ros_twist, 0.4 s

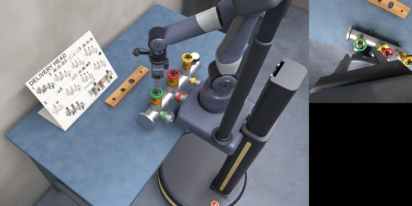R 280 163 1101, 0 -1 -100, 62 -79 0, 70. Base. Camera -166 812 2026, 33 -48 -81, -81 -59 2

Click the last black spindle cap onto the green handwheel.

finished: true
